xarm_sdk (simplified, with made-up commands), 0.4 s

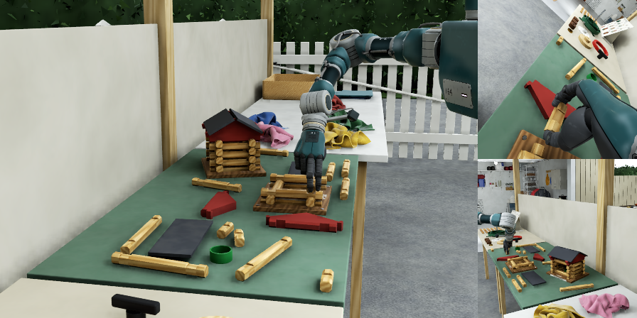R 407 -124 96, 0 2 -100, 37 93 1, 48, tips 15 15 124, 23 73 125, 6 84 126, -10 42 56, -22 42 51. Base. Camera 811 1352 524, -13 -96 -23, -99 14 -1
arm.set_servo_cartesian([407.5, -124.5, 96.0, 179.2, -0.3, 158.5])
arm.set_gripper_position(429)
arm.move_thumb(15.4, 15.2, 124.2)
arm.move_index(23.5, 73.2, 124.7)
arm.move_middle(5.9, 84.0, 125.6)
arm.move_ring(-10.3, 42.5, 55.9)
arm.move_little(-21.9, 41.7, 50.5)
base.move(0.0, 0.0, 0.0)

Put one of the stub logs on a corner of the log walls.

arm.set_servo_cartesian([397.2, -190.5, 85.5, 179.6, -0.4, 159.3])
arm.set_gripper_position(297)
arm.move_thumb(13.9, 32.2, 121.3)
arm.move_index(23.3, 72.9, 124.7)
arm.move_middle(6.1, 67.6, 122.6)
arm.move_ring(-10.4, 43.0, 55.9)
arm.move_little(-21.2, 40.8, 51.0)
